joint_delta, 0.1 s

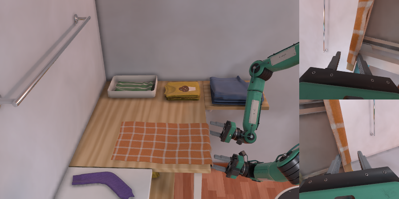R joints 51 26 -118 75 -58 -93 49, 629 -178 774, 96 0 28, -28 -1 96, 49. L joints 51 15 -119 71 -53 -95 45, 626 89 773, 96 0 28, 28 0 -96, 49. Torso joints 678. Base. Camera 753 1245 1807, 12 -85 -51, -99 -10 -6

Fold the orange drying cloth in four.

R504505501512500500493500 L504505501513500499493500 B500500500
